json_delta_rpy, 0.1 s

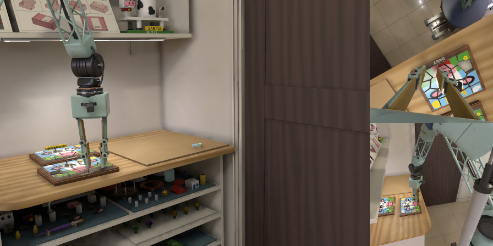R 594 338 52, 0 0 -100, -80 59 0, 38. Base. Camera 8 -885 425, 62 76 -18, 77 -64 -3

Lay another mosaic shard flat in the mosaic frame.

{"arm": {"position": {"x": 0.1, "y": 0.1, "z": -0.9}, "grip": 0.16}}
